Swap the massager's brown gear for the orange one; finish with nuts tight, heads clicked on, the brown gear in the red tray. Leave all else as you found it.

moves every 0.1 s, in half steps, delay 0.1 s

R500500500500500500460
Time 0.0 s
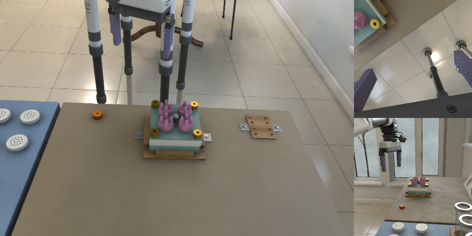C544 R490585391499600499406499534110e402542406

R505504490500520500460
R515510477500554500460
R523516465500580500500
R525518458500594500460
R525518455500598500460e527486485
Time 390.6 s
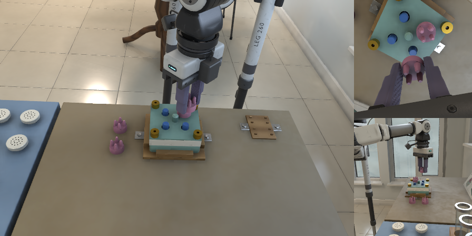C544 R516596355500600500569500573031e456548423

R500556500
R500544500
R500532500
R500526500
R500526500
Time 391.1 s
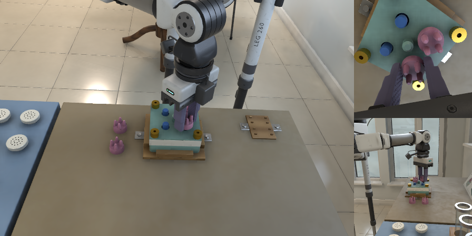C544 R516607355500600500569500573031e455553423

R500524500
hold
R500504500
R500494500
R500492500
hold
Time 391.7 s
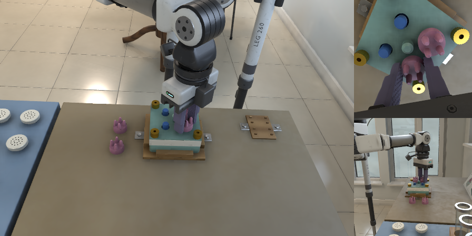C544 R516608355500600500569500573031e455554423

hold
R500502500
R500508500500500500514
R500508500
hold
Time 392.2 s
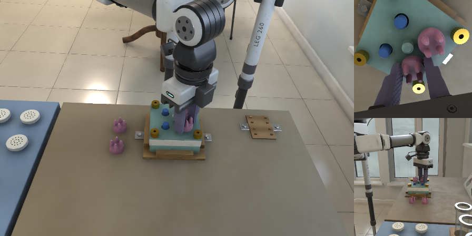C544 R516608355500600500569500573031e455554423

hold
hold
hold
hold
hold
R500470500
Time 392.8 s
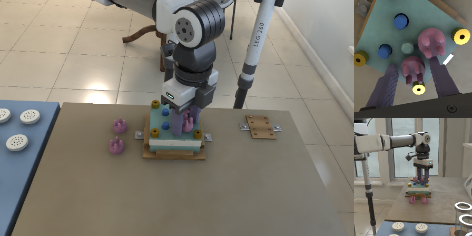C544 R516609355500600500569500573045e455554422

R497440500500504500500
R473438496500526500500
R445456491500550500500
R419478488500570500500
R407492487500578500500
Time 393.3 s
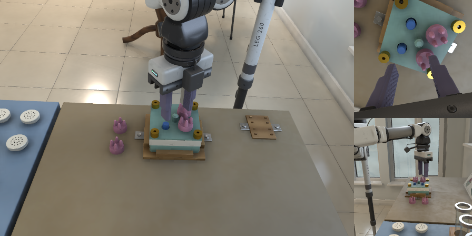C544 R511598354500600500581500559045e455548426

R402500486500582500500
R402504486500584500500e490498532
R410520487500588500500
R423540489503592500500
R451562492501590502500
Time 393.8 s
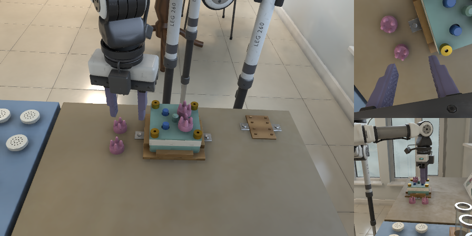C544 R484600351500600500598500481045e452547435

R476574497500580500500
R494568500500560500500
R499548498500540500500
R502524499498520501500
hold
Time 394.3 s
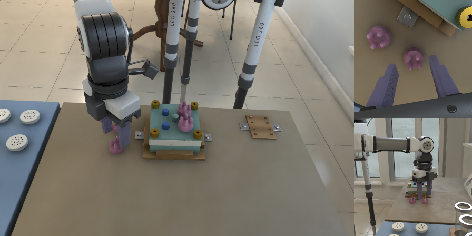C544 R479615350500600500573500431045e451551436

hold
hold
R502516499
R500532497
R500538497
R500532497
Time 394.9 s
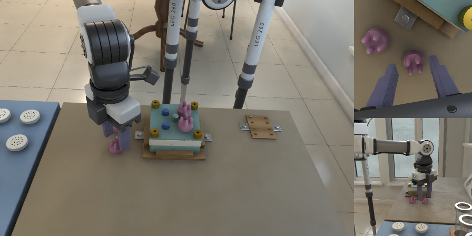C544 R480617350500600500572500431045e451552436

R502518499
hold
hold
R500500500500500500460
R500500500500500500460
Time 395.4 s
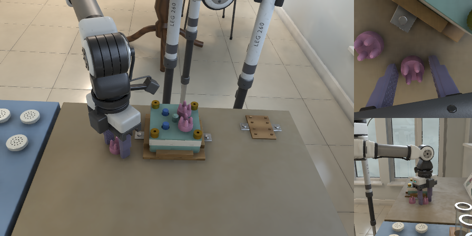C544 R480622349500600500572500431045e451554435

R500500500500500500460
R500500500500500500464
hold
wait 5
R500490500
R500476500
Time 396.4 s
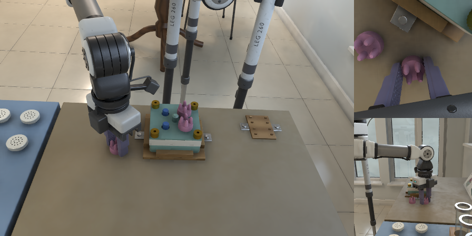C544 R480622349500600500572500431031e451554435

R498450501
R501426502
R510408502
R525406505
R552424511e512464495
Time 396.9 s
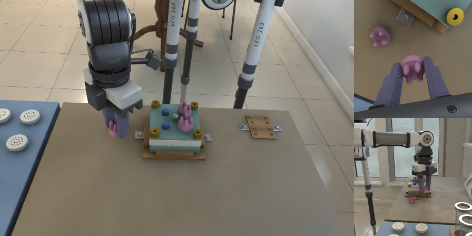C544 R481606350500600499572500431031e452547436

R578446518
R591464520502498499500
R588474520
R571484516
R550490510
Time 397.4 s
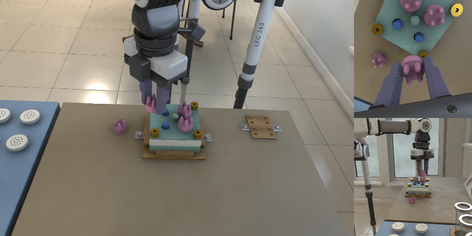C544 R501594354500600500573500431031e455539433

R525494505
hold
hold
hold
R500524500
R500548500
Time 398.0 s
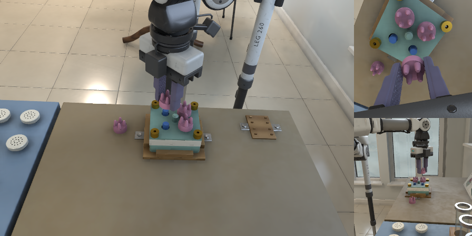C544 R505593355500600500573500431031e456537432

R500560497
R500556497
R500544500
R498534501
R500526500
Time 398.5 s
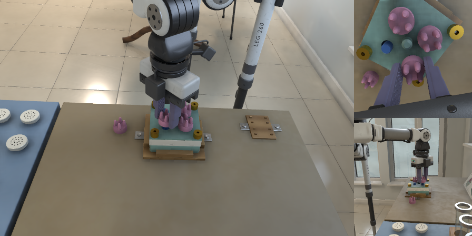C544 R505606355500600500573500431031e455542430

R500526500
R500524500
hold
R500504500
R500494500
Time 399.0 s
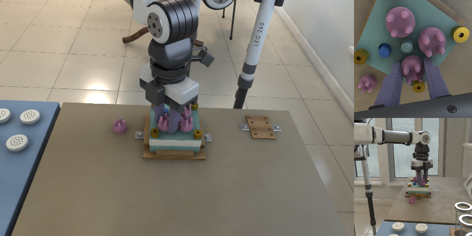C544 R505608355500600499573499431031e455544430

R500492500
hold
hold
R500502500
R500508500500500500514
hold
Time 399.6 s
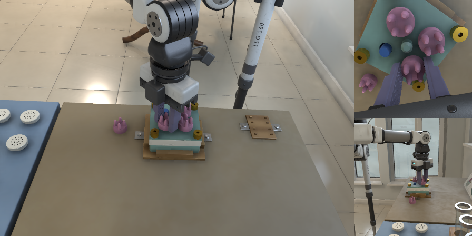C544 R505608355500600500573500431031e455543430

hold
hold
R499504498
hold
hold
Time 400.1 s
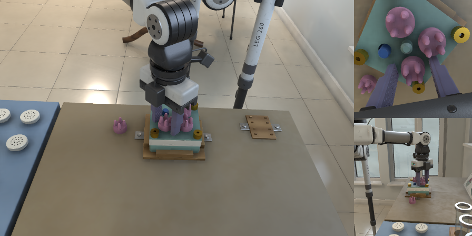C544 R505609355500600500573500431045e455544430

hold
R501470502
R497440503500496500500e504480507
R475436511498470501500e495490525
R446456520500440500500
R420480529500414500500
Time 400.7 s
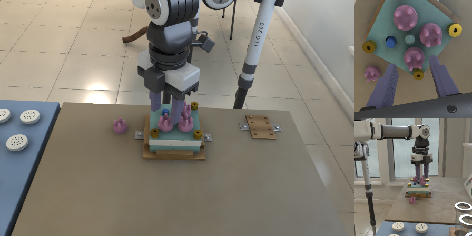C544 R504600356500600500578500437045e455541432

R406496535500400500500
R409516535498394501500
R424534528498392501500
R452560517498392501500
R475578511501400502500
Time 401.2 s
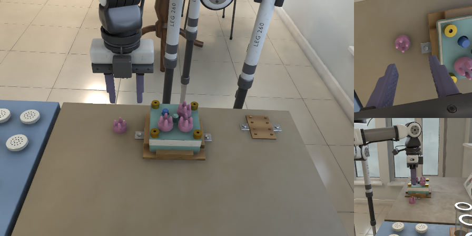C544 R482600363500600499598500519045e449552447

R491572505501422502500
R497552500498446501500
R500528500498472501500
R500510500500490500500
hold
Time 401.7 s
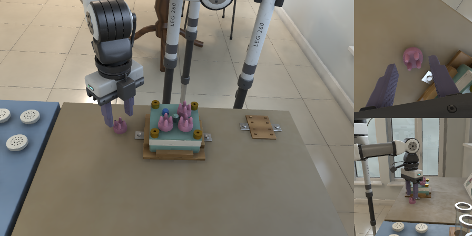C544 R479615365500600500570500572045e447562449

hold
R500516500
R500532500
R500538500
R500530500
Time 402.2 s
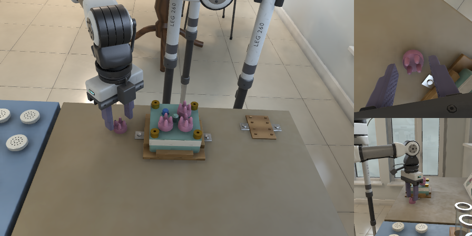C544 R479618365500600500569500572045e447564449

R501518502
hold
hold
R499500498500500500460
R499500498500500500460
R500500500500500500460
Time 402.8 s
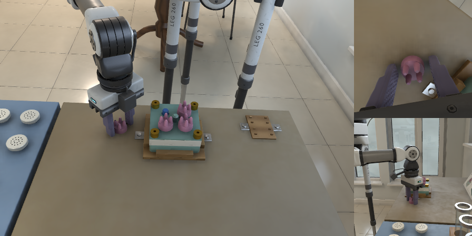C544 R479622365500600500569500572045e447566450

hold
hold
R500500500500500500468
hold
hold
R500490500
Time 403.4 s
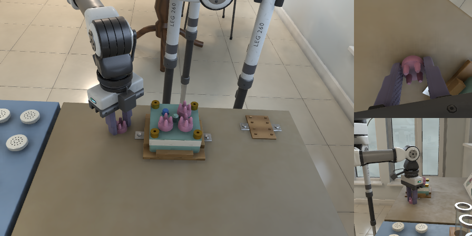C544 R479622365500600500569500572031e447566450

R500476500
R500450500
R501428502
R510410499
R524406501
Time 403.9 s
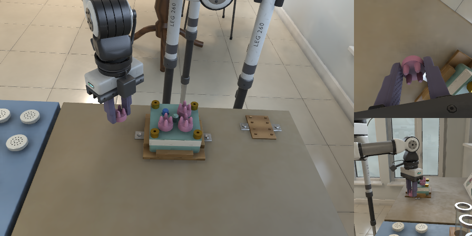C544 R479611365500600500569500572031e447561450

R552422500
R578444502
R592464503e510478460
R589474503
R571484503
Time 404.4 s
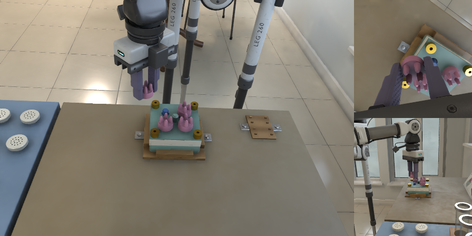C544 R496595365499600500569500572031e450551443

R551490501
R527496501
R508498501
hold
hold
R499524498
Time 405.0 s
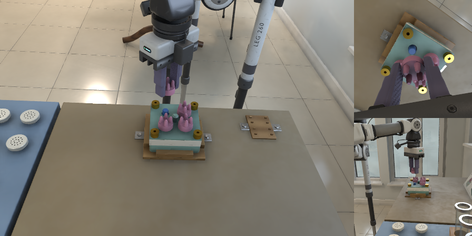C544 R505593366500600500569500572031e451548437

R499548498
R497560500
R497556500
R500546500
R500534500
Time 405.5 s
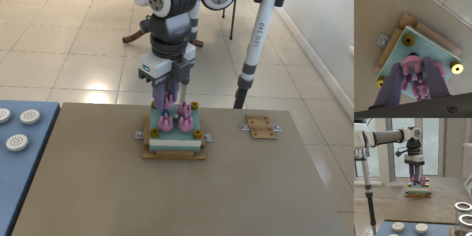C544 R505603366500600500569500572031e450553438

R500526500
R500526500
R500524500
R500514500
R499504498
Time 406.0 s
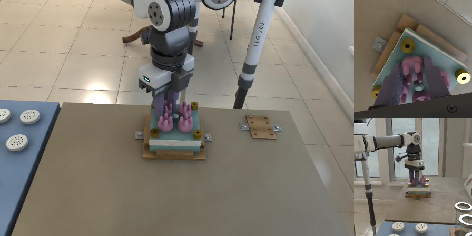C544 R505608366500600499569501572031e450555438

R500494500
R500492500
hold
hold
R499502498
R499508498500500500514
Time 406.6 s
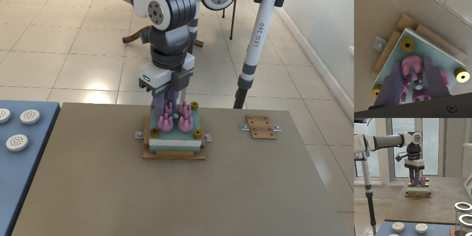C544 R505608366500600500569500572031e450555438

hold
R500506500
hold
hold
hold
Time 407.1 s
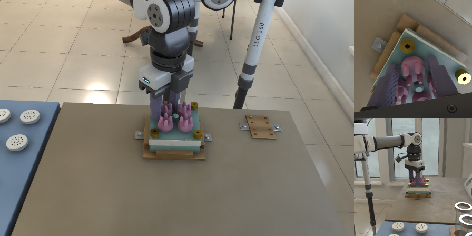C544 R505609366500600500569500572045e450555438

hold
hold
R500468500
R498434501500500500540
R499408508500500500540
R500402518500500500540
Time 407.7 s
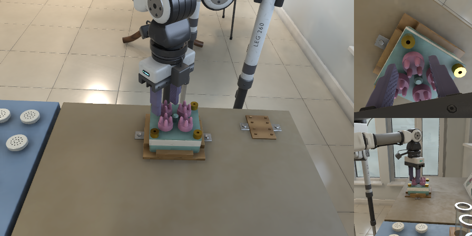C544 R505602366500600500569500572045e450552438

R500406540500500500540
R499414561500500500540
R498422572500500500531
R499430569
R498446557e506470550
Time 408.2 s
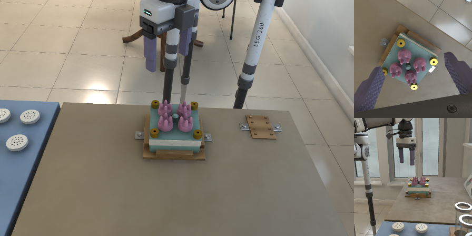C544 R505579377500600499569501572092e451542448

R500462540e510460546
R500480521e509470529
Re505488509
hold
hold
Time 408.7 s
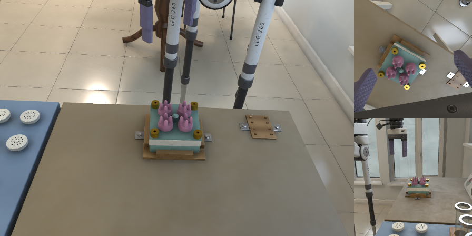C544 R504570386500600500569501572110e453535457

hold
hold
hold
hold
hold
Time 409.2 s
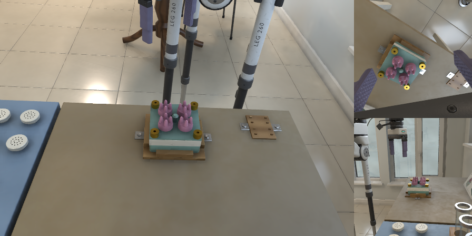C544 R504571386500600500569500572110e453535457

hold
hold
hold
hold
hold
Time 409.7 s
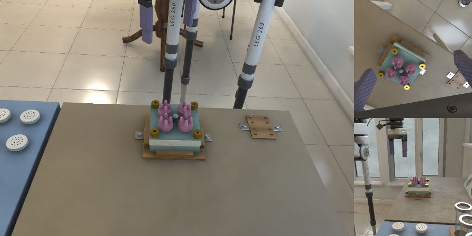C544 R504571386500600500569500572110e453535457

done
